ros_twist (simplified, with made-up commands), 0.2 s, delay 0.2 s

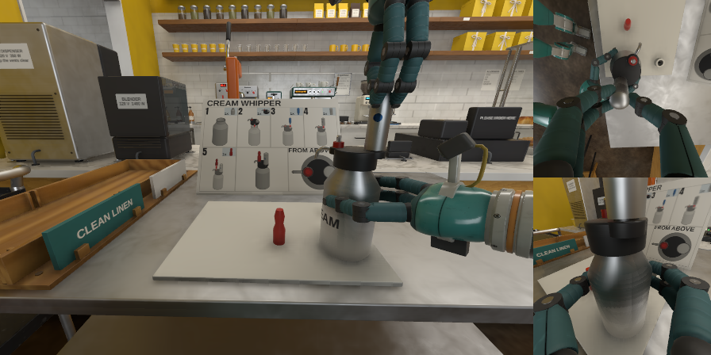R 522 47 103, 46 87 -14, 88 -47 0, 72, tips 0 -47 145, 12 42 146, -12 42 146. L 521 29 245, 0 0 -100, 95 31 0, 14, tips 0 15 144, 12 -17 146, -12 -17 146. Base. Head 25 17. Camera 192 40 223, 87 40 -29, 42 -91 0

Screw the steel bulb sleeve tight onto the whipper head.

right_twist: {linear: {x: 0.000, y: 0.000, z: 0.000}, angular: {x: 0.00, y: 0.00, z: 0.00}}
right_gripper: {position: 0.057}
right_thumb: {thumb_x: 0.000, thumb_y: 0.000, thumb_z: 0.000}
right_index: {index_x: 0.000, index_y: 0.000, index_z: 0.000}
right_middle: {middle_x: 0.000, middle_y: 0.000, middle_z: 0.000}
left_twist: {linear: {x: -0.002, y: -0.003, z: 0.000}, angular: {x: 0.00, y: 0.01, z: -1.97}}
left_gripper: {position: 0.001}
left_thumb: {thumb_x: 0.000, thumb_y: -0.013, thumb_z: -0.007}
left_index: {index_x: 0.000, index_y: 0.013, index_z: -0.008}
left_middle: {middle_x: 0.000, middle_y: 0.005, middle_z: -0.005}
cmd_vel: {linear: {x: 0.000, y: 0.000}, angular: {z: 0.00}}
head: {pan: 0.00, tilt: 0.00}
